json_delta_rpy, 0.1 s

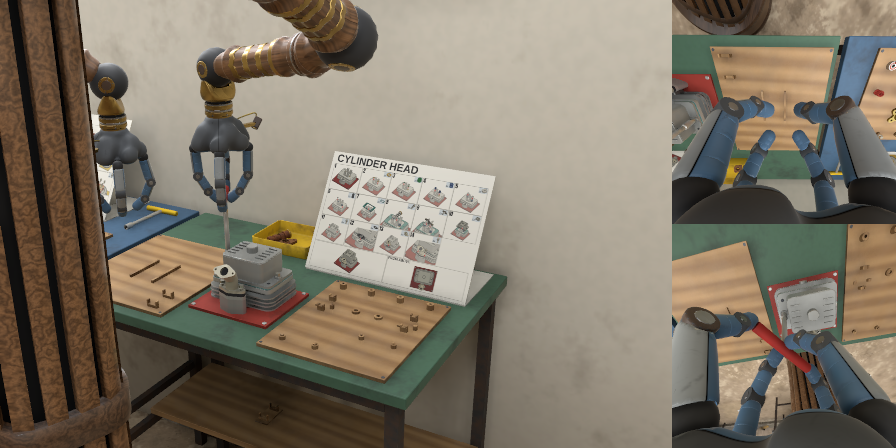R 456 320 231, 0 -1 -100, -60 -80 0, 103, tips 0 -61 178, 15 0 178, 0 62 178, -13 0 178. L 309 525 189, 0 0 -100, -91 42 0, 46, tips 0 33 179, 33 0 179, 0 -33 179, -33 0 179. Base. Camera -441 -1088 807, 61 70 -36, 75 -66 0

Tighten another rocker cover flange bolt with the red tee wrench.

{"right": {"position": {"x": -0.1, "y": -0.2, "z": -2.1}, "grip": 0.45}}
